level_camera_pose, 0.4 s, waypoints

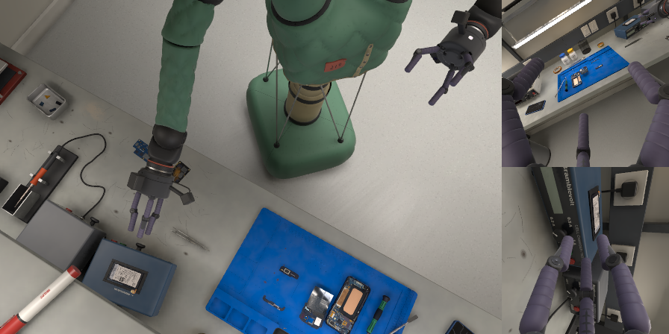R -260 934 146, -30 35 -89, 30 -85 -44, 34. L 386 725 418, -65 9 -76, -76 -3 65, 102. Camera 1025, 1 95 31, 100 -1 0
R435733286470535411530415456034 L597681355435509424424497565102

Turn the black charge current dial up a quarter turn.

R435745288468524408540416464034 L596681354
